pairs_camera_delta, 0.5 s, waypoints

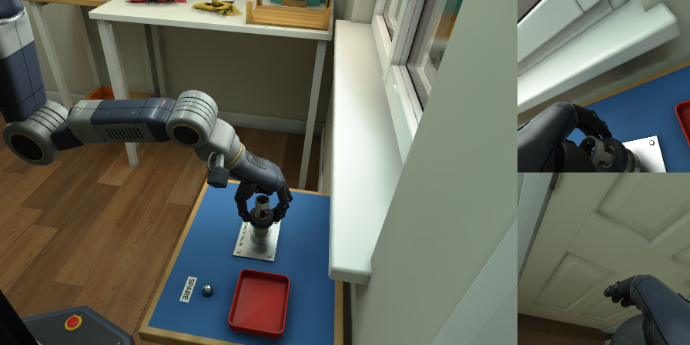R -180 239 173, -4 78 62, 87 33 -37, 96, tips 15 -12 123, 21 106 124, 4 106 125, -13 107 122, -28 104 102. L 5 80 697, -3 79 62, -98 9 -17, 40, tips 15 -19 124, 24 -74 125, 6 -74 125, -10 -43 56, -22 -42 52. Base. Camera 1325, 3 -78 -62

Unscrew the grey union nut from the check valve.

R: position x=+0 y=+0 z=+0 rotation rx=+0.0 ry=+0.0 rz=-0.1 | L: position x=-1 y=+1 z=-1 rotation rx=+2.4 ry=-43.4 rz=-33.9 grip=-14 thumb thumb_x=+1 thumb_y=-9 thumb_z=-1 index index_x=-1 index_y=+6 index_z=-1 middle middle_x=+0 middle_y=+6 middle_z=-1 ring ring_x=+0 ring_y=+0 ring_z=+0 little little_x=+0 little_y=+0 little_z=-1 | base forward=+0 left=+0 turn_left=+0.0
